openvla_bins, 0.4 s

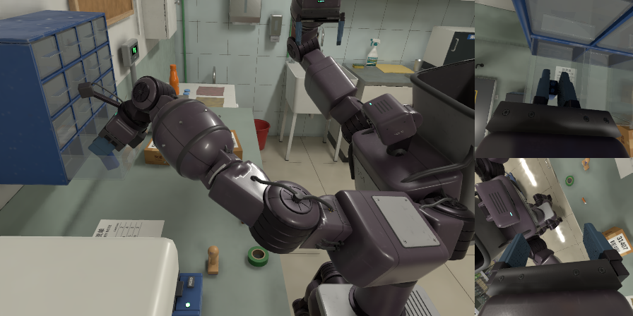R 216 -317 849, -8 99 8, -96 -10 27, 94. L -298 -24 699, -76 57 32, -2 -51 86, 17. Camera 733, 4 -86 -50

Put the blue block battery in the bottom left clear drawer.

128 128 128 128 128 128 255 128 132 130 127 128 128 86
